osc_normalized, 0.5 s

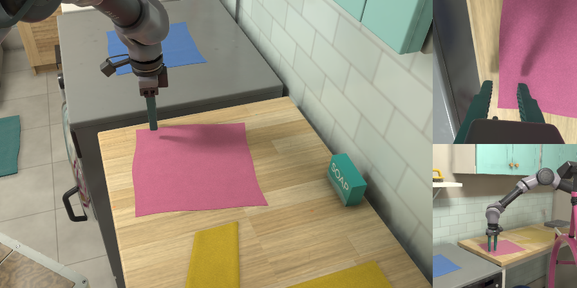R 135 621 884, 0 0 -100, 57 -82 0, 30. Camera 600 5 1514, -32 66 -68, 89 45 2

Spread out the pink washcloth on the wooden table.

[-0.001, 0.002, -0.131, 0.000, 0.000, 0.000, 0.26]
